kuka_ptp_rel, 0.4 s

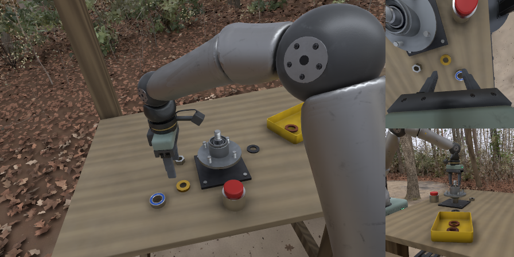R joints -2 25 33 93 -15 65 -41, 505 234 104, 1 0 -100, -98 18 -1, 60. Torso joints 402. Base. Camera -8 187 539, 84 -3 -54, -12 -98 -13

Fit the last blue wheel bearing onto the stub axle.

PTP_REL {A1 -6.92, A2 4.57, A3 -0.44, A4 2.76, A5 -3.23, A6 -6.33, A7 7.02}
